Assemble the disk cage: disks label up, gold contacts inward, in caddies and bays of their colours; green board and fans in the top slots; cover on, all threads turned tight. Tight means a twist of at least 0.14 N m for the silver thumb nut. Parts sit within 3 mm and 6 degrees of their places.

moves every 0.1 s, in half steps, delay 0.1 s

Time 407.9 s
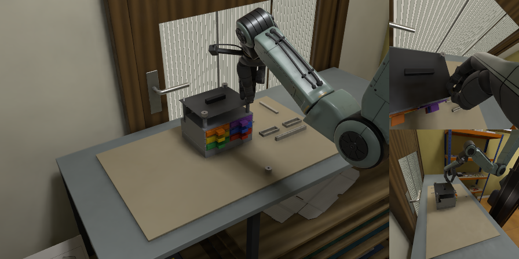C532 R529623489499600498518503598004t508544646i531563648m506571650r486551568e574599395

Rt501500500m500501500
Rt502496500i500506500m500505500r500500501
Rt507494501i501511501m501506500r500498505
Rt510493502i501514502m502506500r500499506
R503500499500498500500t508497502i499509502m502501500r500499506
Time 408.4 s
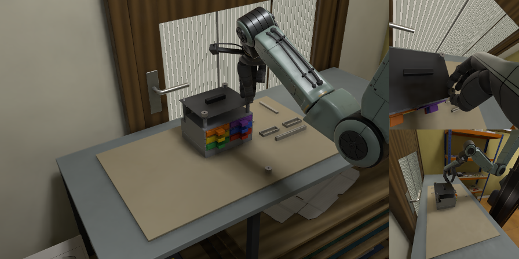C532 R529623489499600498518503598015t512539647i532571649m506576650r487550571e574599395

R501500498500494500500t504500501i499502501m501498500r500499506
R500500500500490500500i499498500m501496500r500499505
R500498500500480500500t501501500r500499504
R500496500500466500500m500499500
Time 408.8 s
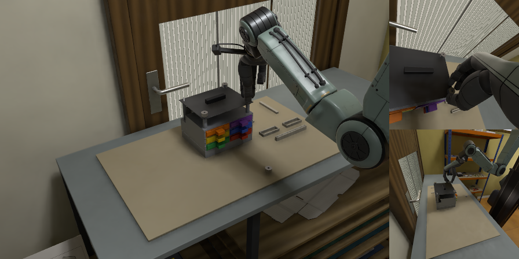C532 R529623489500600497512503599018t518538648i531575650m508575650r487549578e574599395

R502496501500450500500
R502498501500438500500r500500501
R500498500500434500500
R500500500499432502500
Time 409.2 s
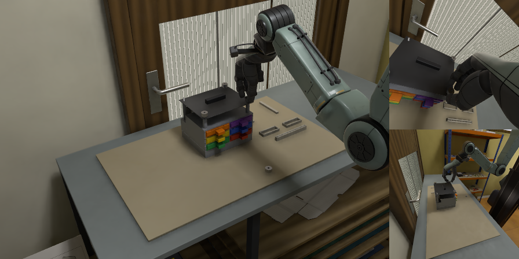C532 R530622489501600497472503596017t519538648i531575650m508574650r487549579e578600394

R499502502499432502500
R500504500500436500500
R502504501500448500500
R502504501499462502500
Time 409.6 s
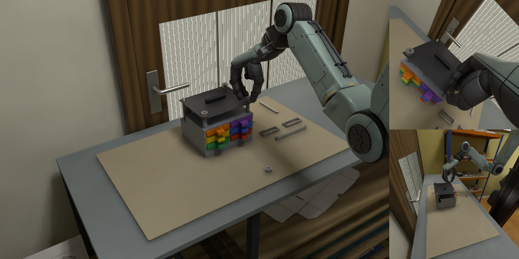C532 R530623489502600498430503571017t519538648i531575650m508574650r487549580e580599398

R500504500499480502500
R498502499500494500500
R500500500
hold
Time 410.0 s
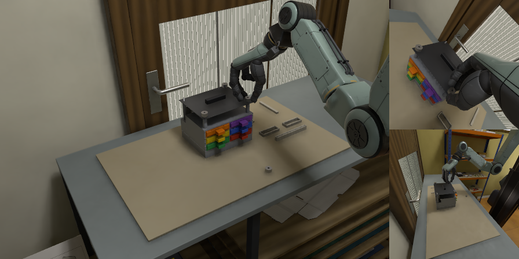C532 R530623489502600499421503561018t519538648i531575650m508574650r487549580e580598400

hold
hold
R500500500500502500500t500503500i500497500m500497500
R500502500500506500500t500504500i500495500m500495500
Rt500502500
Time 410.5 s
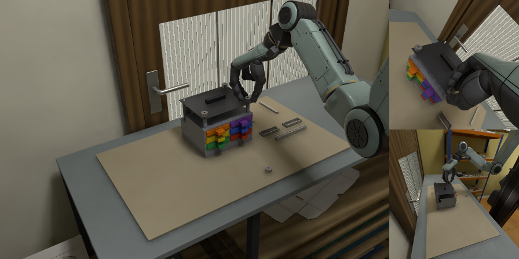C532 R530623490502600498422503562016t519538649i531573650m508573650r487549580e580598400

R500500500500502500500t500499500i500495500m500495500
R498500499500502500500i500499500m500495500
R498500499500502500500t501507499i499497499m500497499
R501500498500502500500t503521494i498492497m500493496r500500497
